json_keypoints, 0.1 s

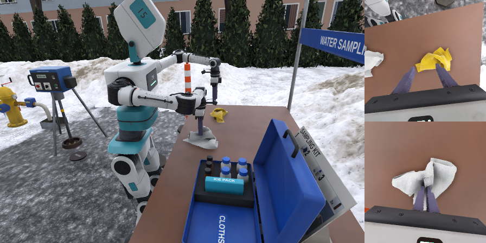R 401 37 53, -1 0 -100, -4 -100 0, 8. L 487 368 158, 1 0 -100, 12 99 0, 70. Base. Camera 479 -1127 667, -15 90 -42, 99 14 -5
{"right": {"points": [402.0, 37.1, 173.4, 401.8, 51.4, 53.4, 400.7, 23.2, 53.4]}, "left": {"points": [486.0, 368.3, 278.1, 492.2, 412.9, 158.2, 481.7, 323.9, 158.0]}, "base": [0.0, 0.0, 0.000]}

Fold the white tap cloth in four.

{"right": {"points": [401.8, 37.2, 173.3, 402.4, 67.4, 53.4, 400.0, 7.3, 53.3]}, "base": [0.0, 0.1, 0.000]}
